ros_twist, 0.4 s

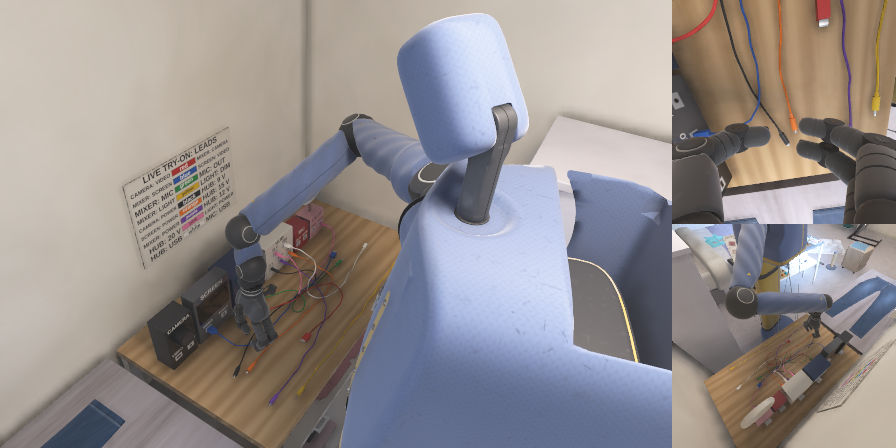R 536 -314 96, 2 7 -100, -87 49 1, 31, tips 0 -27 158, 15 26 160, -15 26 160. Base. Camera 96 514 1234, 19 -76 -61, -96 -28 4

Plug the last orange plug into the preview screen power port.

twist: {linear: {x: -0.022, y: 0.039, z: -0.092}, angular: {x: -0.10, y: -0.01, z: 0.69}}
gripper: {position: 0.032}
thumb: {thumb_x: 0.000, thumb_y: 0.000, thumb_z: 0.000}
index: {index_x: 0.000, index_y: 0.000, index_z: 0.000}
middle: {middle_x: 0.000, middle_y: 0.000, middle_z: 0.000}
cmd_vel: {linear: {x: -0.001, y: 0.000}, angular: {z: -0.002}}
